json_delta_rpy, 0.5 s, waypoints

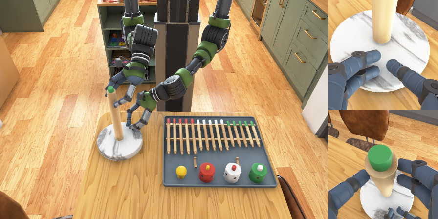R 591 -224 1187, 39 -63 -67, -84 -54 2, 34, tips 0 -26 145, 12 25 146, -12 25 147. L 538 -187 1000, 63 -54 -56, -66 -75 -1, 7, tips 0 13 145, 12 -12 147, -12 -12 146. Base. Camera 1237 -34 1762, -72 -2 -69, -3 100 0

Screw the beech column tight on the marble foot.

{"right": {"position": {"x": -1.0, "y": -4.1, "z": 0.9}, "rotation": {"roll": 0.3, "pitch": -0.6, "yaw": 57.1}, "grip": 0.29, "thumb": {"thumb_x": 0.0, "thumb_y": -0.4, "thumb_z": 0.0}, "index": {"index_x": 0.0, "index_y": 2.1, "index_z": 0.0}, "middle": {"middle_x": 0.0, "middle_y": 1.7, "middle_z": 0.0}}, "left": {"position": {"x": -1.0, "y": 1.7, "z": -15.9}, "rotation": {"roll": 0.2, "pitch": 1.6, "yaw": 0.0}, "grip": 0.14, "thumb": {"thumb_x": 0.0, "thumb_y": 0.7, "thumb_z": 0.7}, "index": {"index_x": 0.0, "index_y": -0.5, "index_z": 0.3}, "middle": {"middle_x": 0.0, "middle_y": -18.6, "middle_z": 6.1}}, "base": {"forward": -0.2, "left": 0.4, "turn_left": 0.0}}
